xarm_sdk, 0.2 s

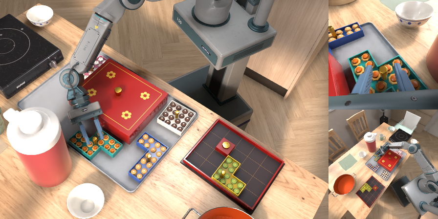R 727 249 52, 6 82 -56, 100 -8 0, 40. Camera 917 879 1153, -35 -46 -82, -85 53 7
arm.set_servo_cartesian([727.0, 249.0, 51.8, -179.5, -55.6, 85.1])
arm.set_gripper_position(309)

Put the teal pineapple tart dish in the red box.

arm.set_servo_cartesian([727.1, 249.1, 52.3, -179.6, -55.6, 85.1])
arm.set_gripper_position(0)
